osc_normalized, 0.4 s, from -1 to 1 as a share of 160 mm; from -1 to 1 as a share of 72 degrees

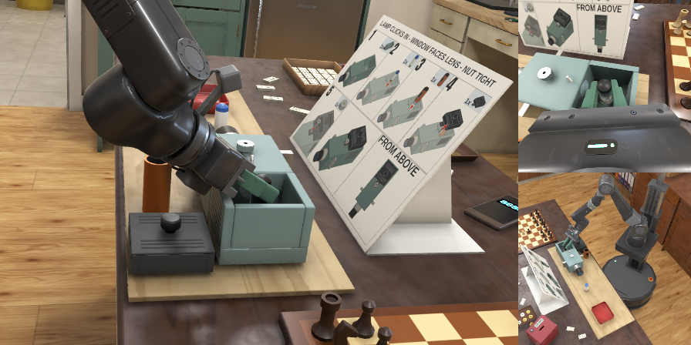R 444 -411 98, 80 -17 -57, -20 -98 0, 24. Base. Camera -54 -907 443, 64 65 -42, 74 -66 12

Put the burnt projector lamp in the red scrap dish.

[0.000, 0.000, 0.199, 0.000, 0.000, 0.000, 0.76, 0.000, 0.000, 0.000]
